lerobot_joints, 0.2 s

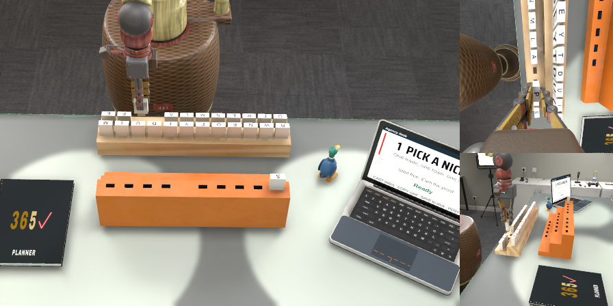R joints 9 -11 28 116 0 46 -95, 422 -59 121, 1 -1 -100, 100 -6 1, 15. Torso joints 319. Camera 1821 -1 1590, -63 9 -77, 8 100 4
{"j1.pos": 8.5, "j2.pos": -11.1, "j3.pos": 27.9, "j4.pos": 116.5, "j5.pos": -0.3, "j6.pos": 46.1, "j7.pos": -94.7, "grip.pos": 11, "t1.pos": 319.3}

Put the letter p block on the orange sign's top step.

{"j1.pos": 5.9, "j2.pos": -10.5, "j3.pos": 25.0, "j4.pos": 113.1, "j5.pos": -0.3, "j6.pos": 52.1, "j7.pos": -92.1, "grip.pos": 6, "t1.pos": 319.3}
